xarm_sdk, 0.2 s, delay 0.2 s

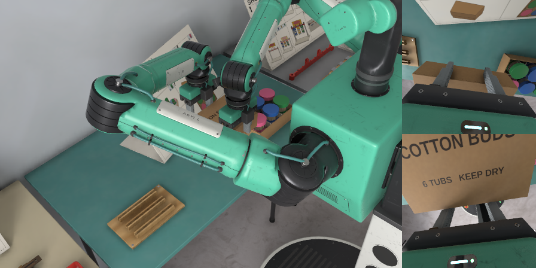R 353 103 173, 0 0 -100, 1 -100 0, 64. L 507 104 173, -1 0 -100, 0 -100 0, 64. Base. Camera -246 776 1028, 55 -48 -68, -71 -71 -7
right.set_servo_cartesian([352.9, 102.9, 172.6, 179.9, 0.1, 0.6])
right.set_gripper_position(498)
left.set_servo_cartesian([507.2, 104.1, 173.0, 179.9, 0.3, 0.1])
left.set_gripper_position(496)
base.move(0.0, 0.0, 0.0)

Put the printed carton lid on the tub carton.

right.set_servo_cartesian([364.1, 5.1, 175.6, 179.9, 0.2, 0.1])
right.set_gripper_position(496)
left.set_servo_cartesian([513.5, 8.3, 174.8, 179.9, 0.5, 0.1])
base.move(0.1, 0.0, 0.0)
